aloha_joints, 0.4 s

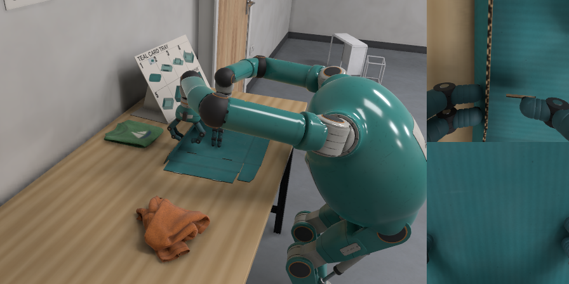R joints 111 49 -64 106 90 -97 -9, 478 -56 816, 0 0 -100, 0 100 0, 126, tips 0 -75 146, 12 74 147, -12 74 146. L joints 129 52 -88 89 -80 82 -116, 577 84 840, 8 0 -100, -100 -1 -8, 32, tips 0 28 130, 12 -21 129, -12 -21 129. Torso joints 322. Base. Camera 134 1285 1548, 24 -84 -48, -96 -29 3
[2.255, 0.914, -1.544, 1.545, -1.400, 1.424, -2.022, 0.26, 0.000, 0.028, 0.130, 0.012, -0.021, 0.129, -0.012, -0.021, 0.129, 1.931, 0.859, -1.121, 1.848, 1.572, -1.697, -0.154, 1.00, 0.000, -0.075, 0.146, 0.012, 0.074, 0.147, -0.012, 0.074, 0.146, 0.322, 0.000, 0.000, 0.000]

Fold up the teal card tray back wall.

[2.249, 0.834, -1.531, 1.323, -1.360, 1.481, -2.164, 0.28, 0.000, 0.029, 0.129, 0.012, -0.025, 0.130, -0.012, -0.024, 0.130, 1.922, 0.851, -1.137, 1.840, 1.560, -1.696, -0.154, 0.93, 0.000, -0.070, 0.148, 0.012, 0.068, 0.149, -0.012, 0.070, 0.148, 0.322, 0.000, 0.000, 0.000]
